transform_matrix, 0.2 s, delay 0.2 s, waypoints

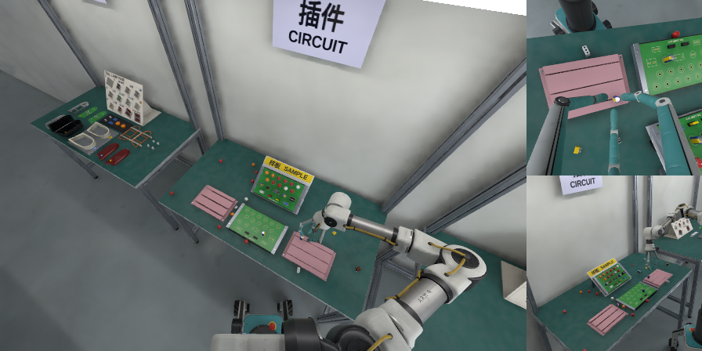R 449 -215 863, -7 28 -96, 95 32 2, 29, tips 0 -20 199, 18 11 199, -18 10 199. Base. Camera 75 -9 1881, 58 1 -81, 0 -100 0
matrix: -0.309 0.949 -0.071 0.449 0.905 0.316 0.284 -0.215 0.292 0.023 -0.956 0.863; gripper: 0.029; thumb: 0.000 -0.020 0.199; index: 0.018 0.011 0.199; middle: -0.018 0.010 0.199
base: 0.000 0.000 0.000

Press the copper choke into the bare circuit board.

matrix: -0.469 0.865 -0.180 0.406 0.725 0.493 0.480 -0.318 0.504 0.095 -0.858 0.847; gripper: 0.028
base: 0.000 0.000 -0.001
